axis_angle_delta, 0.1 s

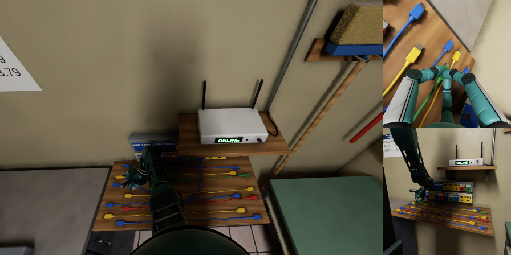R 499 305 942, 21 65 -73, 94 9 34, 7, tips 0 -17 152, -1 -1 150, -15 8 151. Base. Camera 110 -2 1732, 68 -2 -73, -3 -100 0

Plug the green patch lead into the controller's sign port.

position: 0.0 -0.1 0.2; rotation: 0.70 -0.02 -0.71 0.7; gripper: 0.0; thumb: 0.0 1.0 -0.5; index: -0.8 -0.5 -0.6; middle: 1.1 -0.7 -0.6
base: 0.0 0.0 0.0
